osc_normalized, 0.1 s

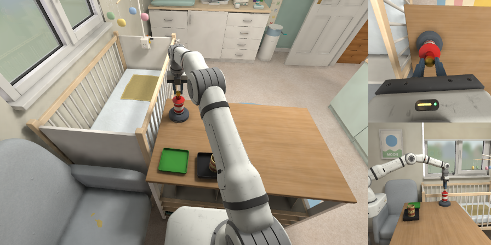R 749 247 189, -1 0 -100, 8 -100 0, 26. Base. Head 4 49. Camera 2 156 787, 66 5 -75, 8 -100 0

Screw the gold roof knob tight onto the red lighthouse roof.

[0.001, 0.000, -0.013, 0.000, 0.000, 0.000, 1.00, 0.000, 0.000, 0.000, 0.000, 0.000]
